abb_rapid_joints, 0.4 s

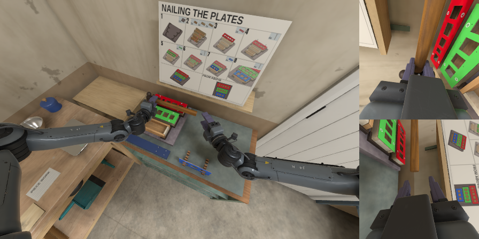R joints 86 42 -129 117 40 -43 -15, 570 -67 210, 87 45 -19, 19 6 98, 50. L joints 86 50 -120 105 20 -48 -3, 666 212 197, 96 -11 -27, -26 9 -96, 24. Torso joints 390. Base. Head 8 58. Camera 228 10 729, 53 7 -85, 14 -99 0
T_ROB_R: MoveAbsJ [86.4,42.0,-128.6,117.0,40.0,-43.3,-14.9], vmax, fine, tool0;
T_ROB_R: g_MoveTo 50.2;
T_ROB_L: MoveAbsJ [86.1,50.0,-120.2,105.5,20.5,-47.6,-2.8], vmax, fine, tool0;
T_ROB_L: g_MoveTo 24.3;
Set_torso [390.2];
Set_base [0.0,0.0,0.0];
Set_head [8.0,57.9];

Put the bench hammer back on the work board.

T_ROB_R: MoveAbsJ [89.8,62.4,-122.0,126.7,15.0,-22.5,-7.7], vmax, fine, tool0;
T_ROB_R: g_MoveTo 22.2;
T_ROB_L: MoveAbsJ [94.1,57.4,-115.6,114.7,-12.1,-37.8,14.6], vmax, fine, tool0;
T_ROB_L: g_MoveTo 0.0;
